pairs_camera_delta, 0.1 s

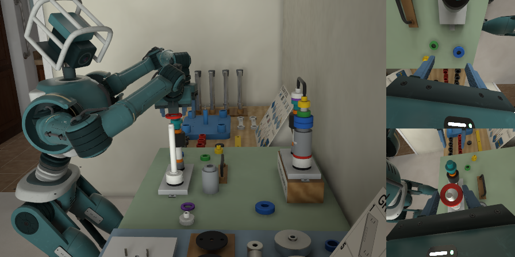R -63 -53 1281, -2 41 91, 100 -6 5, 55. L -38 -58 1545, 4 93 35, -95 -8 31, 74. Base. Camera 596, -5 -95 -29

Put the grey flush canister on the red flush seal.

R: position x=+0 y=+0 z=+0 rotation rx=+0.0 ry=-0.1 rz=-0.1 grip=-1 | L: position x=-7 y=+22 z=+24 rotation rx=-2.2 ry=-21.4 rz=-6.1 | base forward=+0 left=+0 turn_left=+0.0
